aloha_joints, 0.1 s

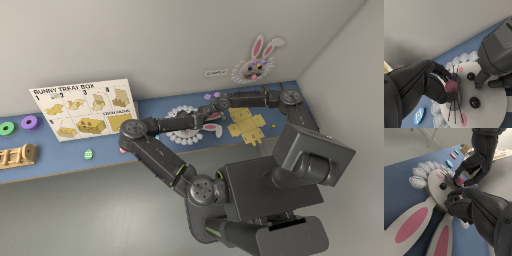R joints 81 16 -108 84 103 -32 -30, 480 79 23, 0 4 -100, 6 100 4, 0, tips 28 66 79, 24 92 102, 5 34 54, -9 31 49, -19 31 46. L joints 92 45 -118 123 40 -81 116, 474 184 61, 1 0 -100, -90 -43 0, 32, tips 13 -17 104, 20 -62 105, 6 -61 105, -9 -33 55, -18 -33 50. Torso joints 763. Base. Camera 20 296 1019, 39 -14 -91, -20 -98 7
[1.606, 0.793, -2.059, 2.146, 0.693, -1.407, 2.024, 0.40, 0.013, -0.017, 0.104, 0.020, -0.062, 0.105, 0.006, -0.061, 0.105, -0.009, -0.033, 0.055, -0.018, -0.033, 0.050, 1.412, 0.284, -1.889, 1.464, 1.791, -0.562, -0.518, 0.00, 0.028, 0.066, 0.079, 0.024, 0.092, 0.102, 0.005, 0.034, 0.054, -0.009, 0.031, 0.049, -0.019, 0.031, 0.046, 0.763, 0.000, 0.000, 0.000]

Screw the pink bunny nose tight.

[1.609, 0.788, -2.060, 2.140, 0.702, -1.409, 2.020, 0.40, 0.013, -0.018, 0.104, 0.020, -0.061, 0.105, 0.006, -0.060, 0.105, -0.009, -0.033, 0.056, -0.018, -0.032, 0.050, 1.416, 0.268, -1.907, 1.449, 1.778, -0.574, -0.503, 0.00, 0.028, 0.066, 0.079, 0.023, 0.078, 0.106, 0.005, 0.034, 0.054, -0.009, 0.031, 0.049, -0.018, 0.031, 0.045, 0.762, 0.000, 0.000, 0.000]
